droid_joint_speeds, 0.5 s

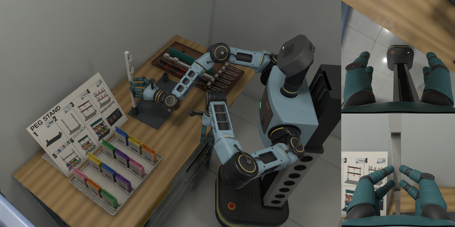R joints 110 -1 -136 69 -147 79 32, 724 -117 1018, 89 -45 0, -45 -89 0, 9, tips 19 -15 129, 19 10 130, -19 10 130, -19 -15 130. L joints 118 41 -97 123 -69 85 -9, 366 87 973, 6 -5 -100, 2 -100 6, 112, tips 19 66 131, 19 -66 131, -19 -66 131, -19 66 131. Torso joints 600. Base. Camera 447 858 2015, 6 -63 -77, -99 -10 0

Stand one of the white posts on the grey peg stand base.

[-0.19, -0.06, -0.06, -0.12, -0.08, 0.01, 0.11, 1.00, 0.000, 0.000, 0.000, 0.000, 0.000, 0.000, 0.000, 0.000, 0.000, 0.000, 0.000, 0.000, 0.00, 0.00, 0.00, 0.00, 0.00, 0.00, 0.00, 0.00, 0.000, 0.000, 0.000, 0.000, 0.000, 0.000, 0.000, 0.000, 0.000, 0.000, 0.000, 0.000, 0.000, 0.000, 0.000, 0.000]
